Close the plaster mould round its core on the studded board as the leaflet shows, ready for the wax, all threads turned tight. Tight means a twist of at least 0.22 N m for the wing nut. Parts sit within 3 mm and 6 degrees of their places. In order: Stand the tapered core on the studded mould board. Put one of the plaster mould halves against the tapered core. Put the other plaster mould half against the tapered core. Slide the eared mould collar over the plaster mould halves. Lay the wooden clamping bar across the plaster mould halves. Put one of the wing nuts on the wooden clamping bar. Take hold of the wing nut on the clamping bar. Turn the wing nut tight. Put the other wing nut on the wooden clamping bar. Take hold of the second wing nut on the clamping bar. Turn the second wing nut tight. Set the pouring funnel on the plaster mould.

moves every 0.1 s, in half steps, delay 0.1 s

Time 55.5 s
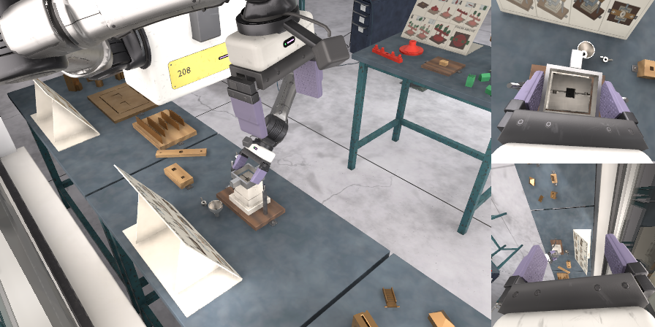C537 R510565370513599500429509430094e427543384 L487716523445570454437500577086e541641608

L500504502
L500508502
L500510502
L500510500
L500510500
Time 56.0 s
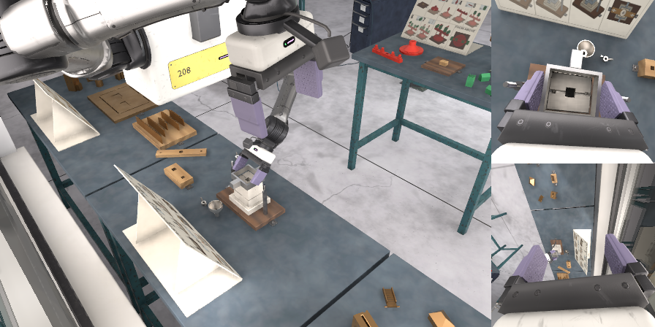C537 R510565370513599500429509430094e427543384 L487718523444569455437499577086e541642607

hold
L500502500
hold
hold
L500504500
L500512500
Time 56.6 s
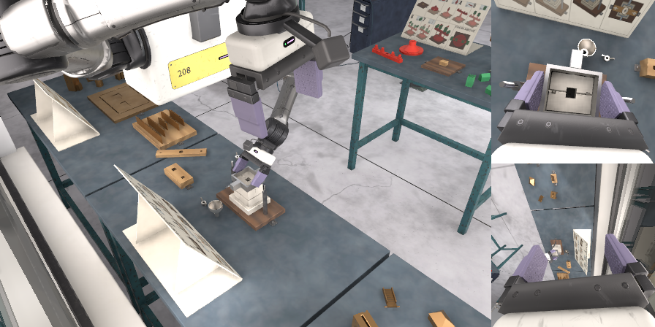C537 R510565370513599500429509430094e427543384 L487720523444569455436499577086e541643607

L500524500
L500532500
L500530500e509512482
L502526500
L502522500
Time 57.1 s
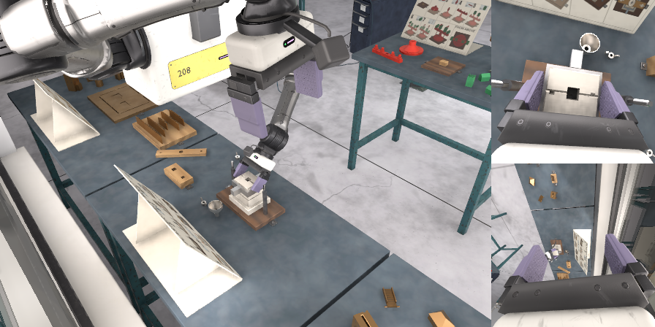C537 R510565370513599500429509430094e427542384 L487726523444569454436499577086e542645603

L500516500
L500510500498498500500
L500506500
L500502500500500500500
hold
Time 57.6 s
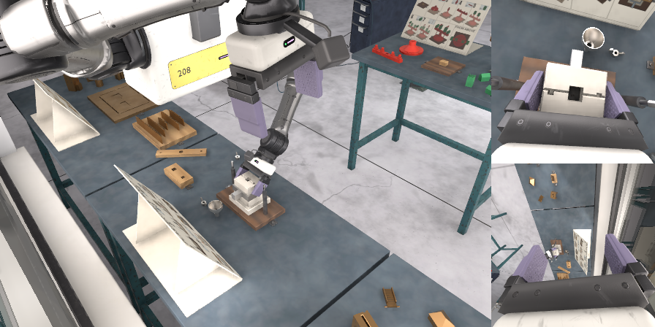C537 R511565370513599500429509430094e427542384 L487730523444569454436500577086e542647601

hold
L500500500500500500500
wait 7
L500500500500500500510
L500500500500500500507
hold
hold
hold
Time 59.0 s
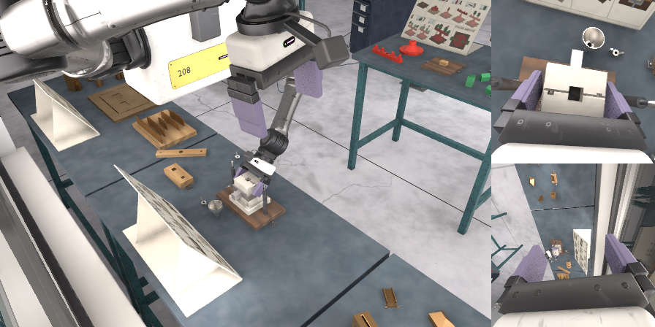C537 R510565370513599500429509430094e427542384 L487730523445569454436500577094e542647601

hold
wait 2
L505494503
L510484508
L515466515500502500500
L519450523500502500461
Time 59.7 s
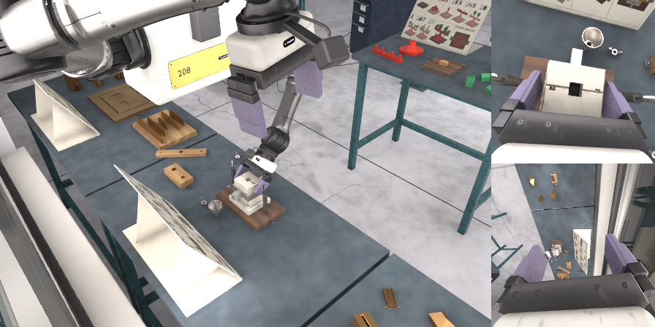C537 R510565370513599500429509430094e427542384 L488728524444569454436500577093e543646602

L515436532498506500500
L500428541498510502500
L482428553500514502500
L464434564500516502500
L450446573498516500500
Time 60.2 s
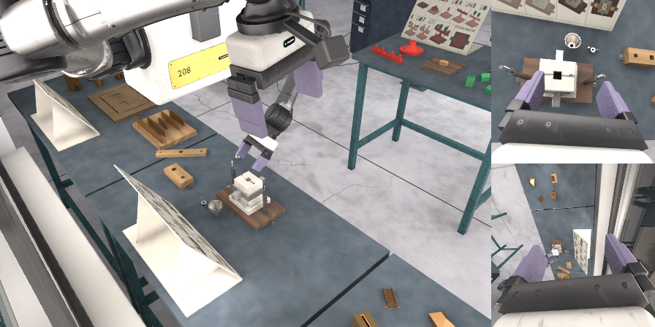C537 R511565370513599500429509430094e427542384 L488709536440569459443499582080e550632611

L440458579498516500500
L435472581498518502500
L433482583500518502500
L431490583500518502500
L427496584500516502500
